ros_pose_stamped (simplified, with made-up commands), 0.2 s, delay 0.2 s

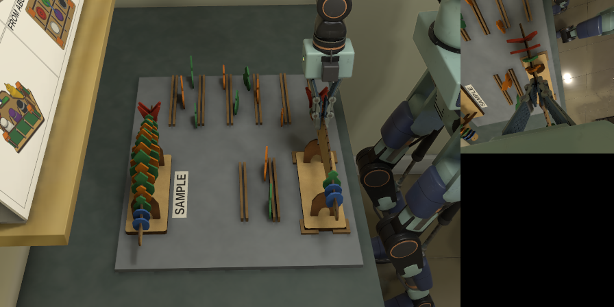R 383 168 160, 1 11 -99, -100 8 0, 3. Base. Camera 672 1150 1097, -6 -69 -72, -99 10 -1
pose: {position: {x: 0.3832, y: 0.1676, z: 0.1598}, orientation: {x: -0.677, y: 0.734, z: 0.038, w: 0.041}}
gripper: {position: 0.0033}
base: {forward: 0.0000, left: 0.0000, turn_left: 0.000}

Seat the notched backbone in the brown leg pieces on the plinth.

pose: {position: {x: 0.3829, y: 0.1688, z: 0.1571}, orientation: {x: -0.677, y: 0.734, z: 0.039, w: 0.042}}
gripper: {position: 0.0000}
